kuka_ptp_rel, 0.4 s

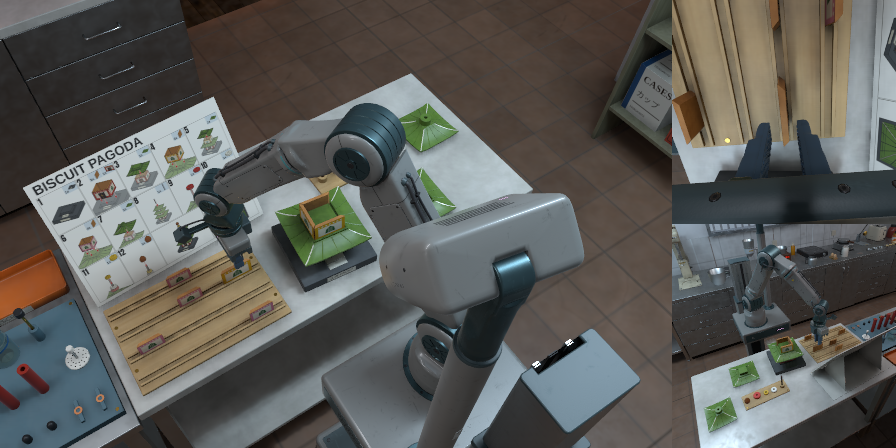R joints -16 29 19 108 -13 45 130, 475 242 77, 0 0 -100, 100 1 0, 24. Torso joints 483. Base. Camera -240 425 1195, 49 -30 -82, -53 -85 -1

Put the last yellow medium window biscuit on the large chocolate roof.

PTP_REL {A1 -1.20, A2 2.96, A3 -1.44, A4 1.10, A5 -1.17, A6 -4.09, A7 0.99}
